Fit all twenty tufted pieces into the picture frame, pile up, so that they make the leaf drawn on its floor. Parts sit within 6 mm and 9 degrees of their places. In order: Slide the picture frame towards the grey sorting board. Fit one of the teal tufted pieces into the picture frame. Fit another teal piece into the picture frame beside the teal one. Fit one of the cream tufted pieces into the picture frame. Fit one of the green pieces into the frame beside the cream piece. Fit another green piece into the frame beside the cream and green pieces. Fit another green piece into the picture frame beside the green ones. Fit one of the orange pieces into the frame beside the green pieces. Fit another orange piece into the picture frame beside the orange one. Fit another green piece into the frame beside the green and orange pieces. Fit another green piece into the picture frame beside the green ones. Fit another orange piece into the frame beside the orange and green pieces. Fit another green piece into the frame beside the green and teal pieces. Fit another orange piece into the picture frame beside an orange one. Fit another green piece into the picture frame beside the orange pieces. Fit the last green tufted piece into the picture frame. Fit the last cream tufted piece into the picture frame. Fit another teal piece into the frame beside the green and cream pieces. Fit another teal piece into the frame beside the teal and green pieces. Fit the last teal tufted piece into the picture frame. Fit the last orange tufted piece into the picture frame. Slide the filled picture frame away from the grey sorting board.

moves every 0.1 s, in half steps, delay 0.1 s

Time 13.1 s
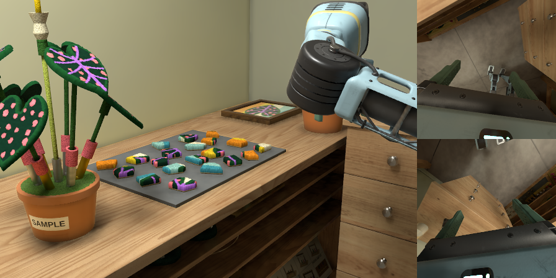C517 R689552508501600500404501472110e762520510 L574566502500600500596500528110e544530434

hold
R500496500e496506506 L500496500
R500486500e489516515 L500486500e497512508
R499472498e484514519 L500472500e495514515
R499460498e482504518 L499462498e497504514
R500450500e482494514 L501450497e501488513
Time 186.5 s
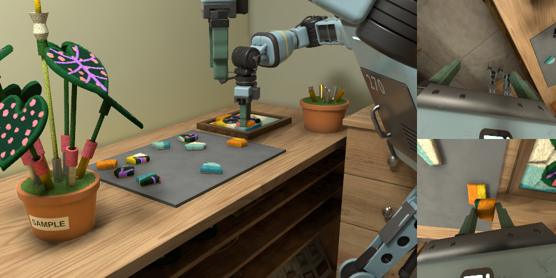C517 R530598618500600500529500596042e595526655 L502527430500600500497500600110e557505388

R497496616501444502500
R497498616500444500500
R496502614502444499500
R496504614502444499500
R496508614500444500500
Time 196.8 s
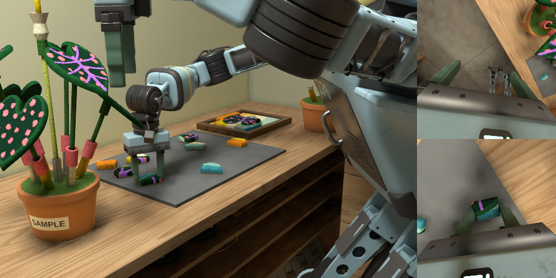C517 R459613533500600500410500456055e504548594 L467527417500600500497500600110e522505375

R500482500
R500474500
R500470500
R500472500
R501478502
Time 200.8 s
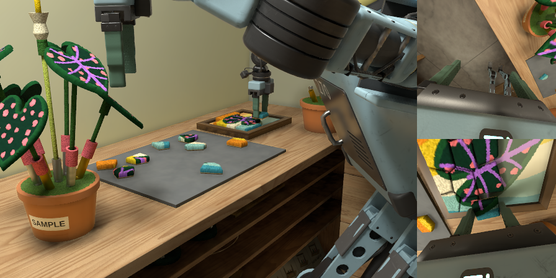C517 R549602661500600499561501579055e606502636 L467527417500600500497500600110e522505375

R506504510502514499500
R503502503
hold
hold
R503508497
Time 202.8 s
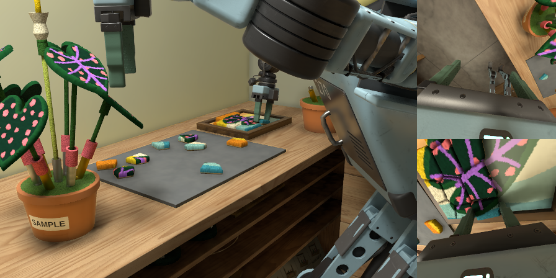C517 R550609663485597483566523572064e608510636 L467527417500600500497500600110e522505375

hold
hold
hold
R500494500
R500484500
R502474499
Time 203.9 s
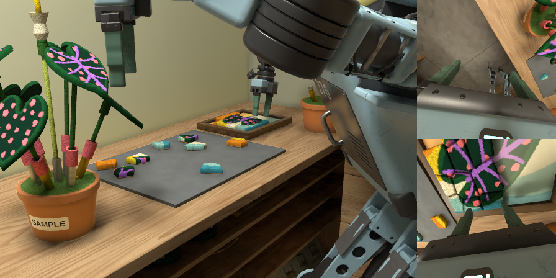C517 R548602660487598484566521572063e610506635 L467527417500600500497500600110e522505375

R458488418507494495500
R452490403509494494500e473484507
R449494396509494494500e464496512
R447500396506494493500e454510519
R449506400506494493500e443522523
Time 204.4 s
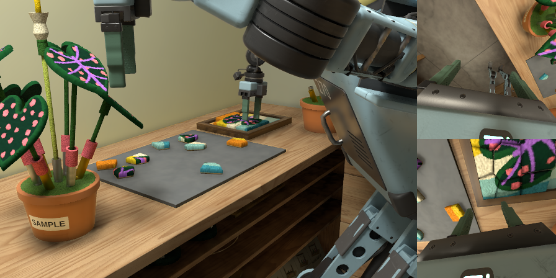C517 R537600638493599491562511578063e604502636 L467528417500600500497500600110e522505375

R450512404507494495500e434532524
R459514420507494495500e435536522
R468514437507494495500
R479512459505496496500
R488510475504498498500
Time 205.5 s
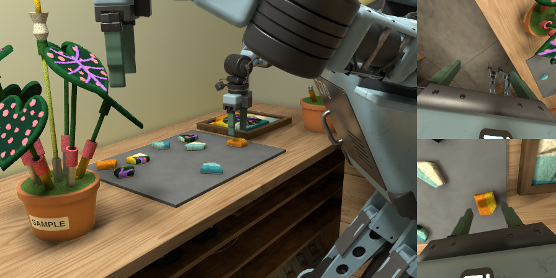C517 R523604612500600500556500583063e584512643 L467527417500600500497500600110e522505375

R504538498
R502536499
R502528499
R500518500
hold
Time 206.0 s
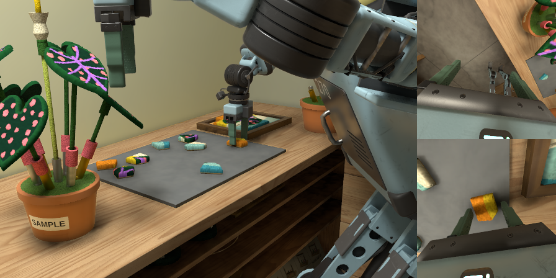C517 R524612611501600500558499582063e580515643 L467527417500600500497500600110e522505375

hold
R500500500500500500485
hold
hold
hold
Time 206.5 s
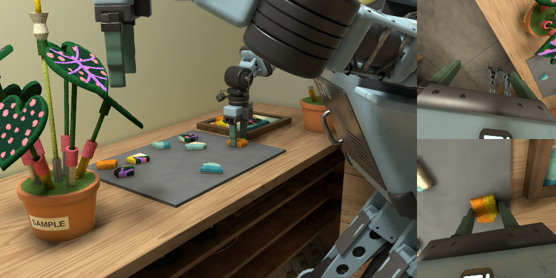C517 R524613611501600500558499582051e579516643 L467527417500600500497500600110e522505375

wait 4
R500498500
R500492500
R500482500
R500474500
R500470500
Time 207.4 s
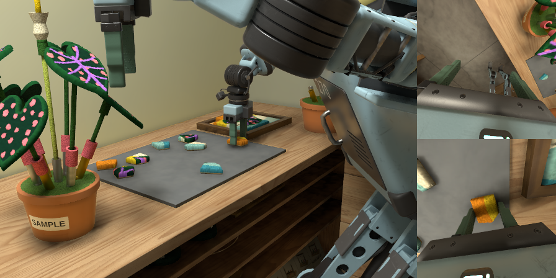C517 R524612611501600500558499582051e580515643 L467527417500600500497500600110e522505375

R500472500
R500478500
R500488500
hold
hold
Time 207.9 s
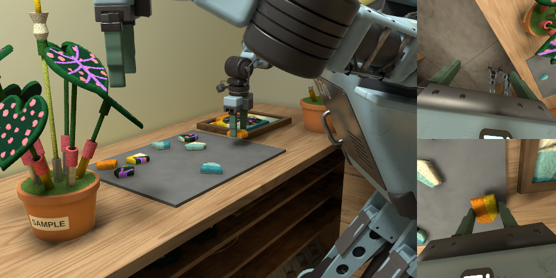C517 R524605611501600500558499582051e583512643 L467527417500600500497500600110e522505375

hold
R502496514500512500500
R504490531500524500500
R508484551498536501500e534486493
R511482569498546501500
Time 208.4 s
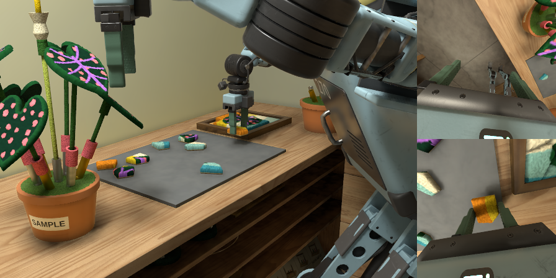C517 R525604616501600500567499574051e585511643 L467527417500600500497500600110e522505375

R513480590500550500500
R515480606500550500500
R516484614500550500500e531490492
R517488616500550500500
R516492614502548499500
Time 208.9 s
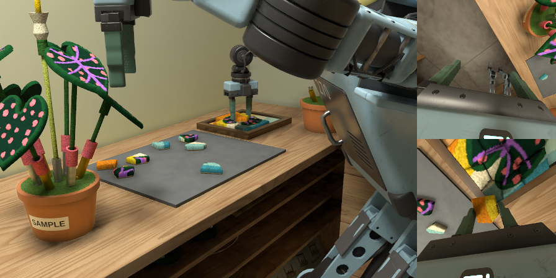C517 R529599642500600499593500536051e595506640 L467527417500600500497500600110e522505375

R517494616502550499500
R516498614500550500500
R516502614500550500500e485518506
R516508614502548499500e476526510
R516510614502548499500e464530512
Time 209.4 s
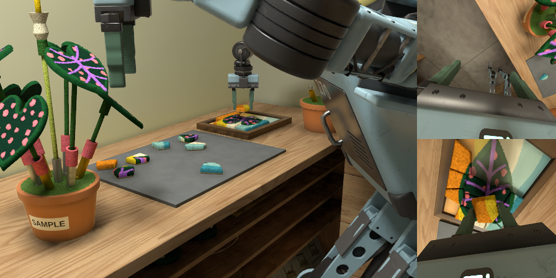C517 R533598673500600499600500490051e594508640 L467528417500600500497500600110e522505375

R515514612502550499500e453534512
R515518606502550499500
R513516592503548501500
R512516573503544501500
R507514549502536499500
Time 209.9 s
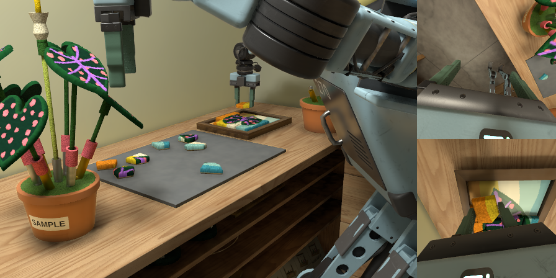C517 R537602698500600499587500451051e582517643 L467527417500600500497500600110e522505375

R503510529500526500500
R501504513500514500500
R502502504502504499500
hold
hold
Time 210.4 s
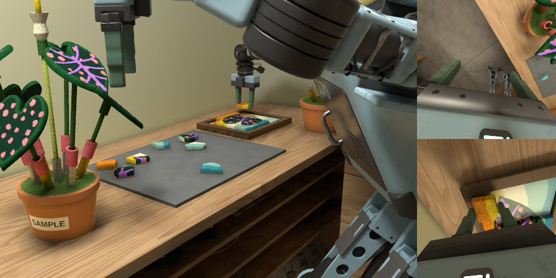C517 R538604705500600500576500435051e575521644 L467527417500600500497500600110e522505375

R503504503509494490500
R505508507517488482500
R500520500520490481500
R493528494518496486500
R493520492511500491500
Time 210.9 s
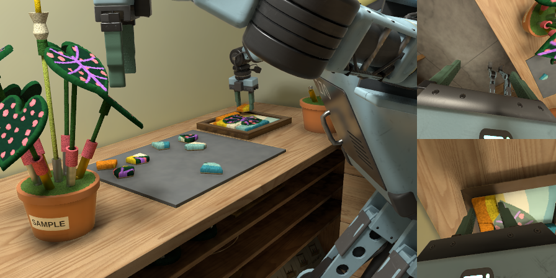C517 R538607706511599512580498439051e575520644 L467527417500600500497500600110e522505375

R495508493504500498500
R498504496493500509500
R502506499489500520500
R503506503488500524500
R502504504487500522500
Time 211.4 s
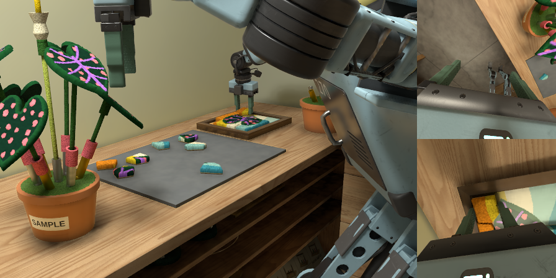C517 R538610705504599510579503439051e575520644 L467527417500600500497500600110e522505375

R500502504492498516500
R498500505497498508500
R500500504499500503500
R499500503500500500518
R499500503500500500500
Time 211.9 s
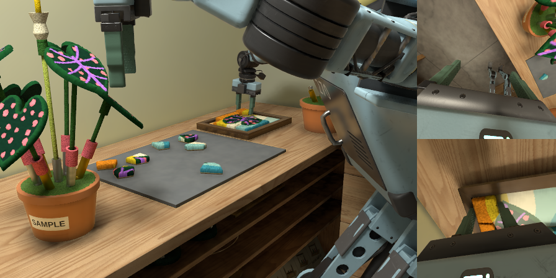C517 R538610706494600505579508439051e576521644 L467527417500600500497500600110e522505375

hold
hold
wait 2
R500494500
R500484500
R500474500
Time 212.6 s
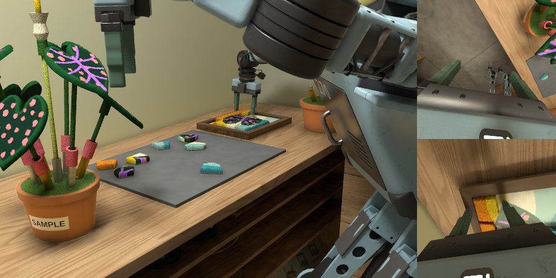C517 R538609706494600505579508439069e576521644 L467527417500600500497500600110e522505375

R499472498
R492478486500498500500
R484484472500494500500
R472488451499490498500
R458486435499488498500e523488499
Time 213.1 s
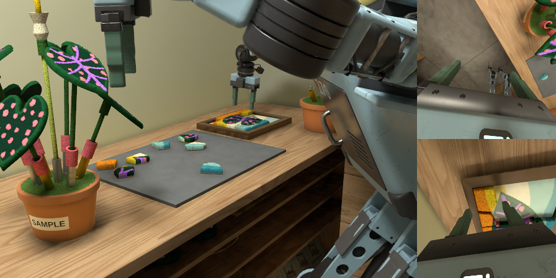C517 R535603702494600505581508442069e580517643 L467527417500600500497500600110e522505375

R446486414497486499500
R437484398498486501500
R435486393499486498500
R434486391499488498500
R434488391497488499500
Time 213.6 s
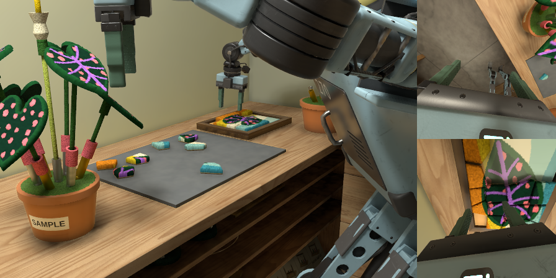C517 R520599677495600504588506452069e585513643 L467527417500600500497500600110e522505375

R434490391497486499500
R432492391497486499500
R434494391497486499500
R435494393499488498500
R435496393499488498500
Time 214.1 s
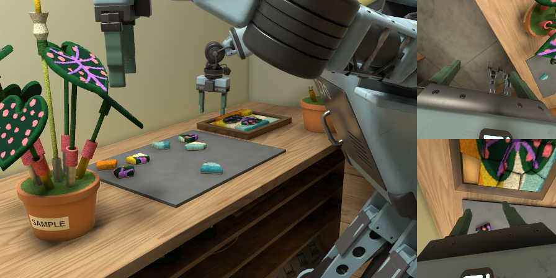C517 R504597651496600502593505462069e578515643 L467527417500600500497500600110e522505375

R435496393497486499500
R434498391498486501500
R434500391500488500500
R434502391499488498500e412538480
R432502391499486498500e409536472
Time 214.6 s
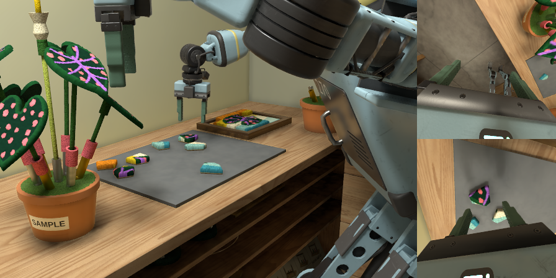C517 R484597619497600501597503475069e560526642 L467527417500600500497500600110e522505375

R431502394500486500500
R437508392499486498500
R435508393499486498500
R435508393499488498500
R435510393500488500500
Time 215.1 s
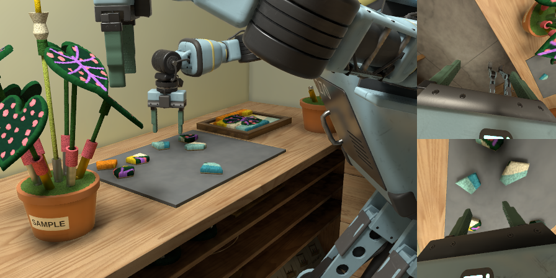C517 R466598590498600500599502487069e535537631 L467527417500600500497500600110e522505375

R435510393500486500500e413518425
R435512393500486500500
R436512394500488500500
R440516399499488498500
R448516415499486498500
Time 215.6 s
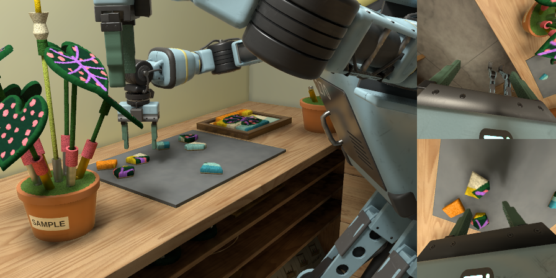C517 R448601561500600500600500499069e512542610 L467527417500600500497500600110e522505375

R460512432498488501500
R473508455499490503500
R483508474500494500500
R492506490
R498502496
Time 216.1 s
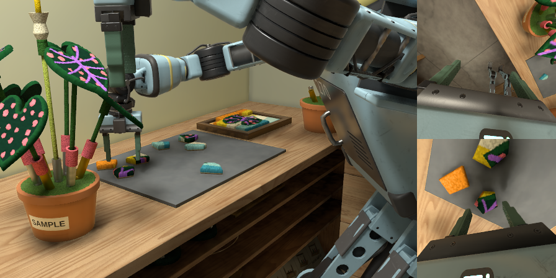C517 R440604548501600500600499508069e502544593 L467527417500600500497500600110e522505375

hold
hold
hold
hold
R499516503500498500500
R497530503
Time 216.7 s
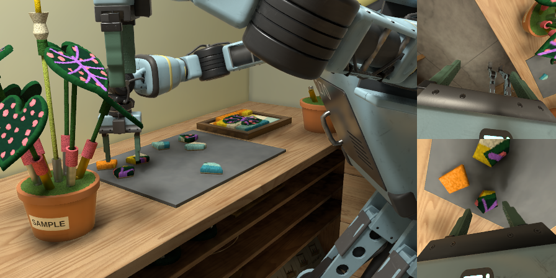C517 R440604548500600500600500508069e502544592 L467527417500600500497500600110e522505375

R497538503
R498532501
R500526500
R500516500
R500508500
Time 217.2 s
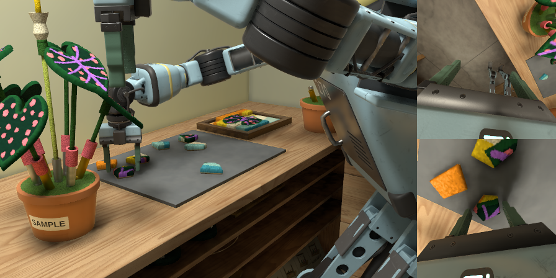C517 R440612548501600500600499509069e503548591 L467527417500600500497500600110e522505375

hold
hold
R500500500500500500486
hold
hold
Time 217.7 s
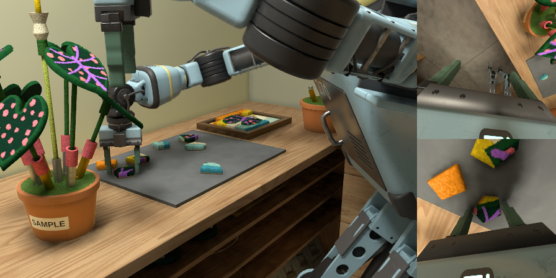C517 R440613548500600500600500509066e503548590 L467527417500600500497500600110e522505375

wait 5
R500498500
R500490500
R500482500
R500474500
R500470500
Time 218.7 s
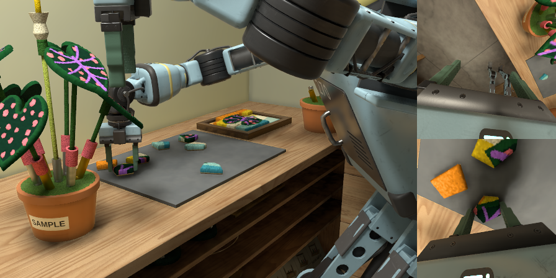C517 R440611548500600500600500509058e503547591 L467527417500600500497500600110e522505375

R500472500
R500478500
hold
R500496500
hold
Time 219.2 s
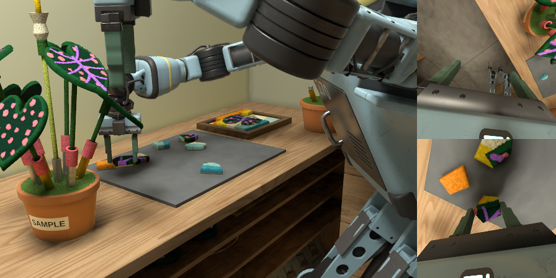C517 R440605548500600500600500509058e502545592 L467527417500600500497500600110e522505375

hold
R507496512500498500500
R518492527500496500500
R533488549500494500500
R546486566500494500500
R558482584500494500500
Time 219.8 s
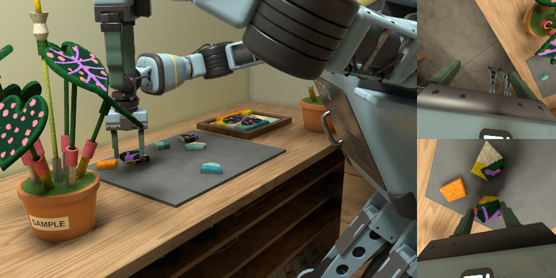C517 R445603556500600500599500512058e505544599 L467527417500600500497500600110e522505375

R567482596500492500500e567480596
R570484603500492500500e577474594
R571486605500492500500
R571488605500492500500
R571490605499494498500
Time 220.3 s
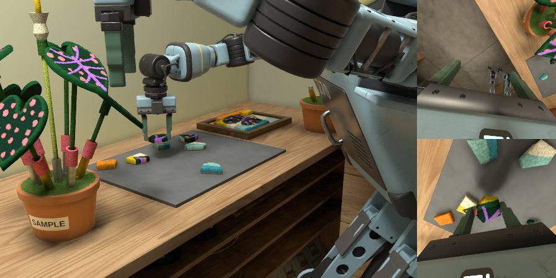C517 R461599579499600500598501518058e524539623 L467527417500600500497500600110e522505375

R571490605499494498500
R573492604500492500500
R573494604502492499500
R571496605502494499500
R571498605500494500500
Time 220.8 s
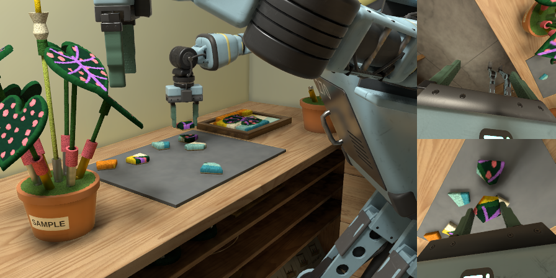C517 R482597610500600500597500525058e550531639 L467527417500600500497500600110e522505375

R571500605499494498500
R571502605501492497500
R571502605502492499500
R573504604500494500500e570462502
R573506606500494500500e564468498
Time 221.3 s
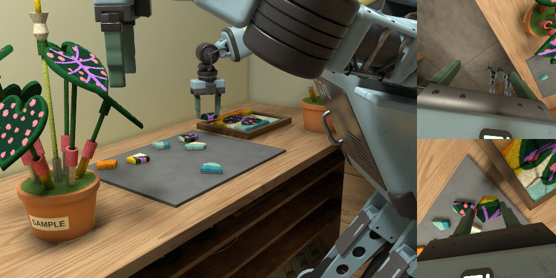C517 R502597638500600500595500532058e572519643 L467527417500600500497500600110e522505375

R571508605500492500500e552474496
R571508605502492499500e545478495
R571510605500494500500e535482495
R573512604500494500500e526490496
R570514603502492499500e518498497
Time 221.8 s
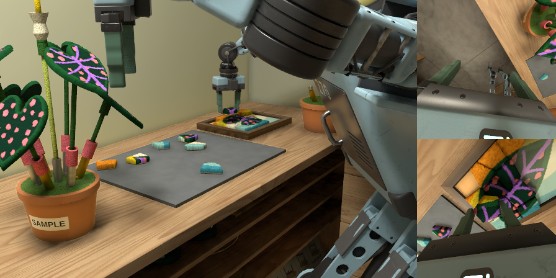C517 R521599666500600499593500537058e586512642 L467527417500600500497500600110e522505375

R566516598502492499500
R557516583502492499500
R546512566500494500500
R531510544500494500500
R517508526
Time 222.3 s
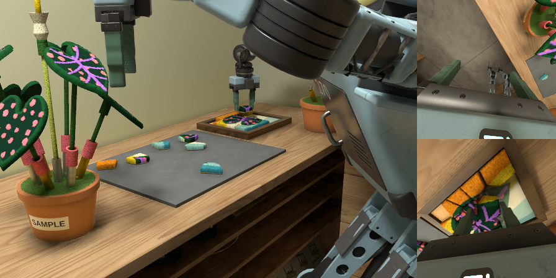C517 R537603688500600499590500543058e588513642 L467527417500600500497500600110e522505375

R506504510
R502502504
R500500500502500499500
hold
hold
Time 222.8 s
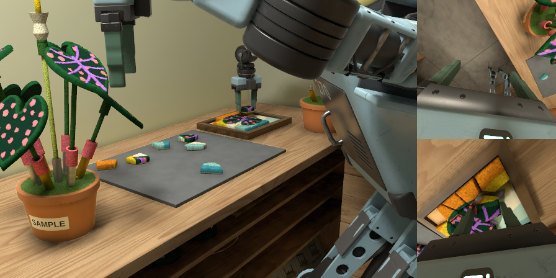C517 R538603690500600500590500544058e587514642 L467527417500600500497500600110e522505375

R502508499
R504516498499500498500
R502520499
R500520500498500501500
R500516500494500511500
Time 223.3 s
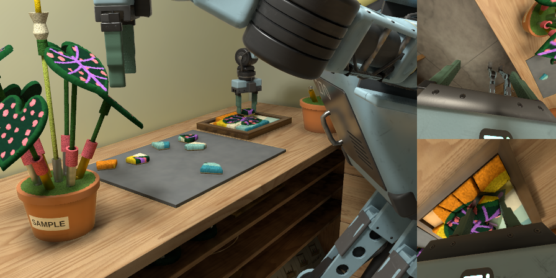C517 R538607690501600500590499544058e586514643 L467527417500600500497500600110e522505375

R500510500489500522500
R503504503487502527500
R501504502488500524500
R495502504493500516500
R489500505497500508500
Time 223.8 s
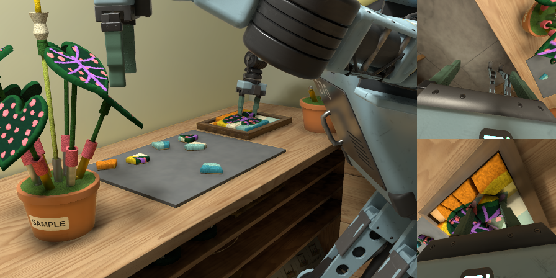C517 R539609691482598490588520543058e588516643 L467527417500600500497500600110e522505375

R490500502
R493502503499500503517
R496500502
R498500501500500500500
hold
